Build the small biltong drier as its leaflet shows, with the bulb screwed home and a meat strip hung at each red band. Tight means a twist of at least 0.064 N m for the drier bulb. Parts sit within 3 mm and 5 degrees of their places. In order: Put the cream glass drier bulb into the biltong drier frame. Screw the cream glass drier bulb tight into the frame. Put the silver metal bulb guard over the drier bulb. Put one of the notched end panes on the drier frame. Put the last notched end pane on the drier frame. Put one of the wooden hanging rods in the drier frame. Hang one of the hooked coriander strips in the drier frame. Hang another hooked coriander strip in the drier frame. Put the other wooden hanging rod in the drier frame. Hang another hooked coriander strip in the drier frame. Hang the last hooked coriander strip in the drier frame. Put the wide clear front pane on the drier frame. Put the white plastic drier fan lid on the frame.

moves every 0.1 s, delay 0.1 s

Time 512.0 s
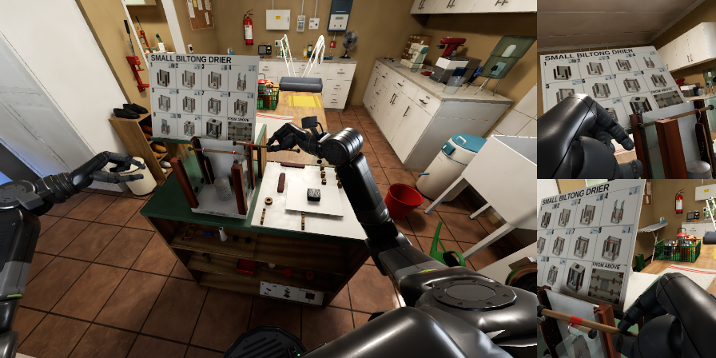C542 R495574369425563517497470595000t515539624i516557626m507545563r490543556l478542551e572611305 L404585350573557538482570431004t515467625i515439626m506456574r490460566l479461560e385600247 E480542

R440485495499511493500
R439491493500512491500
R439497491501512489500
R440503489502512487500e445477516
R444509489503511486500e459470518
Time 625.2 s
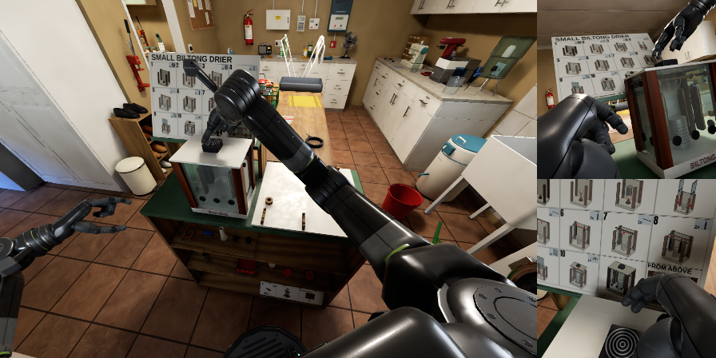C542 R458564372439579511516499599071t514504625i524590626m506590625r490540562l478540555e540581328 L392610327574556538483570431040t515491625i515416626m507456574r490459566l478460559e389612229 E480542

R551502502503492497500r500500502l501499504e546509500
R559511503504491499500r500500502
R561517503505491501500r500500502
R560521502505491503500r500500502l500500501
R558524502505491505500
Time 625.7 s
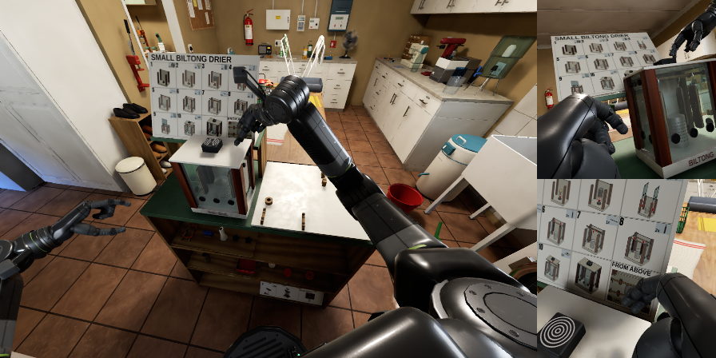C542 R480568373439579508503492600071t515504625i524590626m506590626r490540565l479539559e558587325 L392610327573556538483570431040t515491625i515416626m507456574r490459566l478460559e389612229 E480542

R558527502504491507500
R557530503503492508500
R556532504503492509500
R552535504503493509500
R548536503502494509500
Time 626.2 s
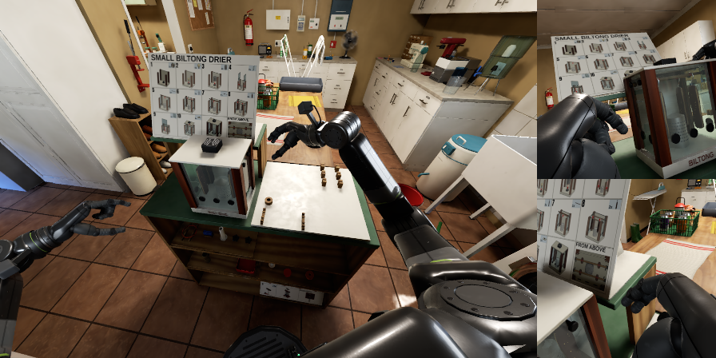C542 R508583375428570503490485598071t515504625i524590626m506590626r490540566l479539560e591601304 L391610327573556538483570431040t515491625i515416626m507456574r490459566l478460559e388612229 E480542

R537532503501496507500
R526524502500497504500
R513514501
hold
R500500499500500500500
